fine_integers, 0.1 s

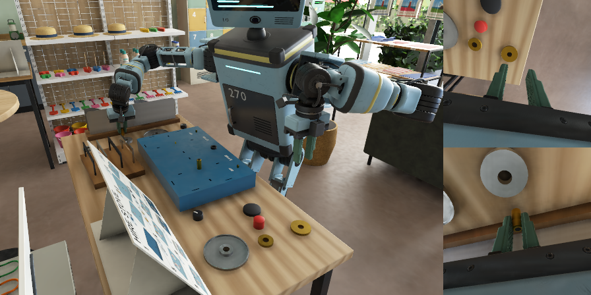R 413 -483 36, -8 -33 -94, 96 -28 1, 15. L 341 401 214, -1 1 -100, -96 28 1, 30. Base. Camera 1009 751 614, -63 -62 -46, -70 71 0
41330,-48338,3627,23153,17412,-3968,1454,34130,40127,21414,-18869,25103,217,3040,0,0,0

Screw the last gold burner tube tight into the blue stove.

41178,-47976,7730,23130,17570,-3930,125,34129,40127,21414,-18868,25099,207,3040,-9,-4,-2
